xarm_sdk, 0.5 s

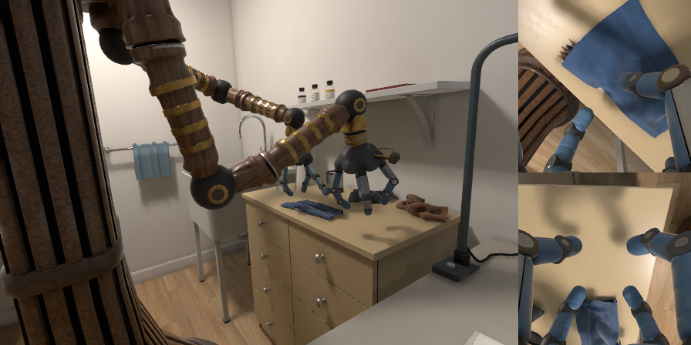R 625 -288 249, 20 0 -98, -69 71 -14, 80, tips 0 -50 179, 49 0 179, 0 49 178, -49 0 178. L 622 30 224, 0 0 -100, 99 12 0, 50, tips 0 35 179, 146 0 158, 0 -34 179, -146 0 158. Base. Camera 0 -781 494, 48 86 -18, 86 -50 -7
right.set_servo_cartesian([625.0, -287.7, 249.4, -171.6, 8.1, -134.4])
right.set_gripper_position(347)
right.move_thumb(0.0, -50.0, 178.7)
right.move_index(49.3, -0.5, 178.7)
right.move_middle(0.1, 49.3, 178.5)
right.move_ring(-49.4, -0.1, 178.4)
left.set_servo_cartesian([622.3, 29.6, 224.5, -179.9, -0.1, 96.6])
left.set_gripper_position(217)
left.move_thumb(0.0, 35.1, 178.6)
left.move_index(145.6, 0.1, 158.0)
left.move_middle(0.1, -34.4, 178.7)
left.move_ring(-145.6, -0.3, 157.7)
base.move(0.0, 0.0, 0.0)

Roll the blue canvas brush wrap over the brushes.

right.set_servo_cartesian([625.1, -287.5, 249.6, -171.6, 8.1, -134.4])
right.move_thumb(0.0, -50.1, 178.7)
right.move_index(48.9, -0.5, 178.4)
right.move_middle(0.1, 49.0, 178.1)
right.move_ring(-49.5, -0.1, 178.4)
left.set_servo_cartesian([622.2, 30.1, 219.1, -179.9, -0.1, 96.6])
left.set_gripper_position(219)
left.move_thumb(0.0, 35.9, 178.8)
left.move_index(146.1, 0.1, 157.8)
left.move_middle(0.1, -35.1, 178.7)
left.move_ring(-146.1, -0.3, 157.2)
base.move(0.2, -0.1, 0.0)
